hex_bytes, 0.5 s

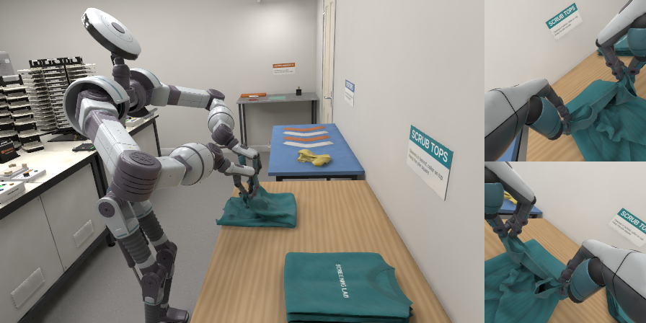R -10 613 1256, 18 98 2, 98 -18 10, 0, tips 18 44 153, 30 61 154, 3 61 154. L 12 608 1449, 17 98 -7, -93 19 31, 0, tips 20 -46 153, 30 -65 155, 5 -56 152. Base. Camera 763, -2 35 94, 100 7 0

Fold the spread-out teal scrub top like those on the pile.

85C5BD9517C2804805FFF800800800800800800800800800860A4294D8478047FFFFF800800800800800800800800800800800800
